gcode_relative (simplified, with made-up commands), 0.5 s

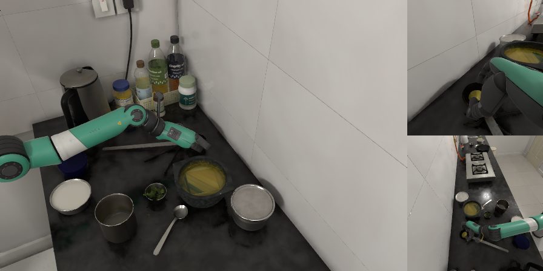R 879 29 35, 58 26 -77, 41 -91 0, 30, tips 24 23 135, 24 93 137, 9 54 93. Camera 517 -720 848, 34 65 -69, 89 -45 1

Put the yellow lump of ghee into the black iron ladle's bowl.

G91 G1 X0.0 Y0.0 Z7.0 A0.0 B0.0 C0.0 S30.5
